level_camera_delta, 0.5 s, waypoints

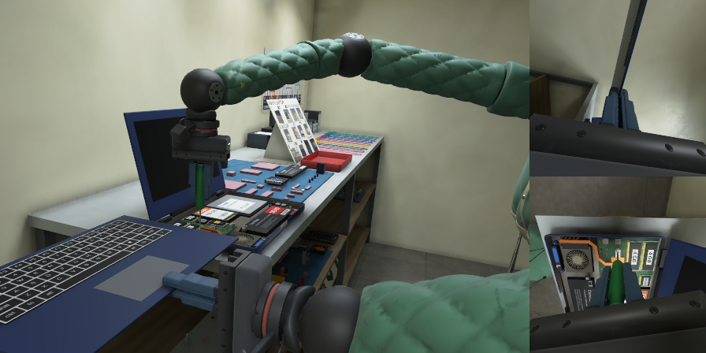R -121 235 811, 0 100 0, -99 0 13, 17. L -99 254 456, -93 0 37, 0 -100 0, 3. Base. Camera 343, 1 23 97, 100 -6 0

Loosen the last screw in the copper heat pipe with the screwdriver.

R499504501500490500483 L500499500501500501497 B500500500
